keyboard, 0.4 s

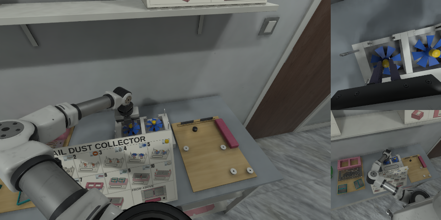R -188 606 512, -3 99 14, 98 0 22, 19. Base. Camera 673, 0 70 72, 100 0 0

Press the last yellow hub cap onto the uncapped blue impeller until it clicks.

> f11 x9
